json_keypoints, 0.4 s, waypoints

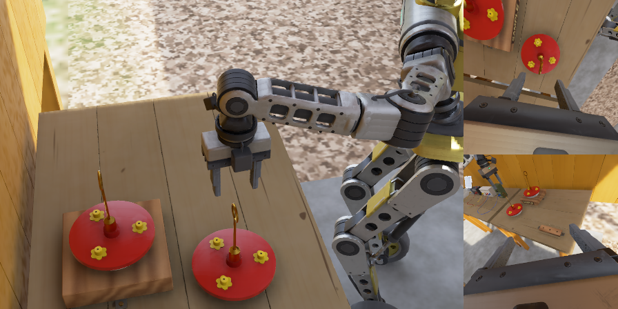R 341 -82 357, 42 78 -47, 87 -49 -4, 110. L 379 591 274, 0 0 -100, -87 -50 0, 60. Base. Camera 214 1278 1022, 18 -70 -69, -97 -25 0
{"right": {"points": [291.3, -175.9, 412.7, 284.8, -50.4, 359.5, 398.0, -114.2, 354.0]}, "left": {"points": [378.4, 591.0, 394.3, 344.1, 570.7, 274.3, 413.0, 610.4, 274.3]}, "base": [0.0, 0.0, 0.000]}

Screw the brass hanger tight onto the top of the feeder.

{"done": true}
